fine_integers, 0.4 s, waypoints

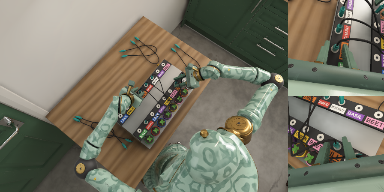R 459 -250 104, 43 54 -72, 79 -61 1, 30. L 542 -57 104, 16 -70 -70, -97 -24 1, 30. Base. Camera 291 175 1030, 22 -24 -95, -63 -77 5
45909,-25049,10371,-23731,-11791,-9675,3033,54221,-5660,10421,19838,-15472,8238,3040,0,0,0

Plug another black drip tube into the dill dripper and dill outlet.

41524,-31138,18560,-23691,-11854,-9560,3047,51762,2077,18370,20077,-15245,8366,3040,-6,-2,-1
